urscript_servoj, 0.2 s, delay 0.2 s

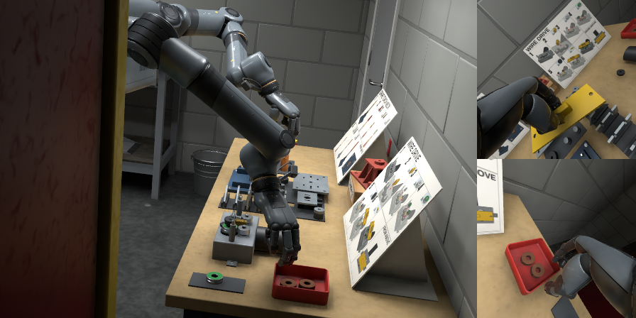R joints 88 51 -118 71 -113 51 -76, 655 -303 931, 3 -2 -100, 69 -72 3, 42, tips 17 17 124, 26 75 125, 6 75 125, -13 40 66. L joints 50 84 -72 136 33 -59 81, 506 192 1045, 0 -1 -100, -100 5 0, 7, tips 17 -34 123, 24 -58 125, 6 -57 124, -14 -43 56. Torso joints 774. Base. Camera 928 -1528 1534, -29 91 -30, 94 33 10
servoj([1.5338, 0.8892, -2.0663, 1.2340, -1.9776, 0.8866, -1.3267]) # right
rq_move(145) # right
set_thumb([0.017, 0.017, 0.124]) # right
set_index([0.026, 0.075, 0.125]) # right
set_middle([0.006, 0.075, 0.125]) # right
set_ring([-0.013, 0.040, 0.066]) # right
servoj([0.8646, 1.4618, -1.2592, 2.3758, 0.5776, -1.0355, 1.4051]) # left
rq_move(236) # left
set_thumb([0.017, -0.034, 0.123]) # left
set_index([0.024, -0.058, 0.125]) # left
set_middle([0.006, -0.057, 0.124]) # left
set_ring([-0.014, -0.043, 0.056]) # left
set_torso([0.774])
set_base([0.000, 0.000, 0.0000])

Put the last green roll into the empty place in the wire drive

servoj([1.5973, 1.0983, -2.1496, 1.6142, -2.1135, 1.0205, -1.0059]) # right
rq_move(146) # right
servoj([0.8647, 1.4619, -1.2591, 2.3766, 0.5768, -1.0367, 1.4057]) # left
rq_move(255) # left
set_thumb([0.024, -0.073, 0.102]) # left
set_index([0.022, -0.034, 0.114]) # left
set_middle([0.006, -0.039, 0.114]) # left
set_ring([-0.013, -0.043, 0.056]) # left
